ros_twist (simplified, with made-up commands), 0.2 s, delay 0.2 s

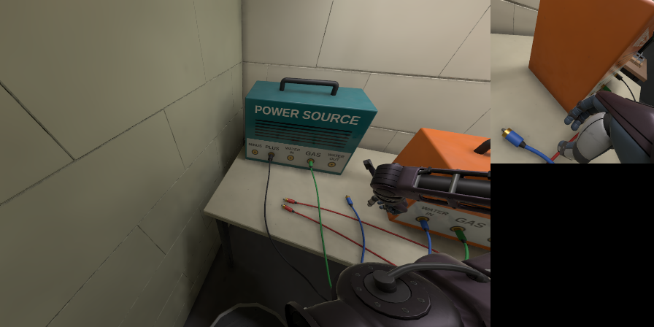R 225 -551 898, 22 -5 -97, -45 -89 -5, 23, tips 12 22 104, 20 57 105, 5 57 105, -8 34 55, -18 33 50. Base. Head -24 43. Camera 125 -38 1362, 67 -30 -68, -41 -91 0

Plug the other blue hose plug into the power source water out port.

twist: {linear: {x: 0.041, y: 0.004, z: -0.017}, angular: {x: -0.01, y: 0.04, z: 0.07}}
gripper: {position: 0.023}
thumb: {thumb_x: 0.000, thumb_y: 0.000, thumb_z: 0.000}
index: {index_x: 0.000, index_y: 0.000, index_z: 0.000}
middle: {middle_x: 0.000, middle_y: 0.000, middle_z: 0.000}
ring: {ring_x: 0.000, ring_y: 0.000, ring_z: 0.000}
little: {little_x: 0.000, little_y: 0.000, little_z: 0.000}
cmd_vel: {linear: {x: 0.000, y: 0.000}, angular: {z: 0.00}}
head: {pan: 0.00, tilt: 0.00}
